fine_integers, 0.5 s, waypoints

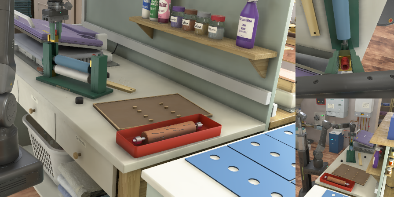R 479 278 205, 0 -1 -100, -98 -18 0, 24. Camera -444 -1162 570, 69 64 -35, 70 -71 7
47892,27834,20520,24037,-20132,25,2354

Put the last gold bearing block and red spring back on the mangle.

47931,27800,20042,24058,-20134,-2,7
